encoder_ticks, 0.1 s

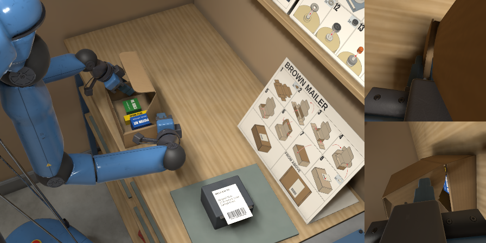R joints 37 -7 91 72 -82 -4, 470 -243 131, 65 70 -31, -21 -24 -95, 0. L joints -22 9 75 8 -49 -13, 569 -11 37, 50 -31 -81, -53 -85 0, 13. Torso joints 831. Base. Camera -300 -894 1255, 53 39 -75, 60 -80 1
2464,1970,3084,2870,1112,2002,0,1792,2154,2906,2133,1489,1905,13,831,0,0,2048

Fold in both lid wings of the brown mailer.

2365,1885,3168,2873,1328,2078,0,1787,2157,2903,2117,1491,1931,0,831,0,0,2048
